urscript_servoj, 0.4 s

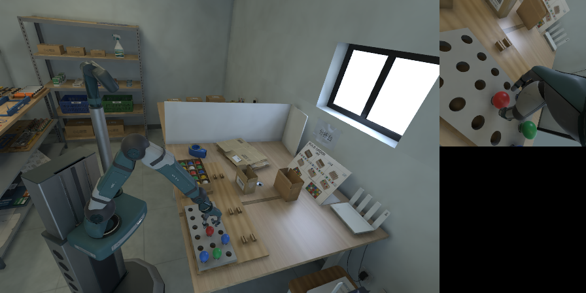R joints -33 23 120 9 -13, 463 270 855, -5 -20 -98, 71 68 -17, 31, tips 16 15 124, 15 79 125, 6 44 74. Torso joints 559. Base. Camera 692 -426 1761, -27 82 -51, 93 37 10
servoj([-0.5754, 0.3998, 2.0959, 0.1657, -0.2328])
rq_move(172)
set_thumb([0.016, 0.015, 0.124])
set_index([0.015, 0.079, 0.125])
set_middle([0.006, 0.044, 0.074])
set_torso([0.559])
set_base([0.000, 0.000, 0.0000])

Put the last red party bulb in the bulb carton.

servoj([-0.5765, 0.4297, 2.1043, 0.1271, -0.2325])
rq_move(184)
set_thumb([0.015, 0.020, 0.124])
set_index([0.015, 0.074, 0.125])
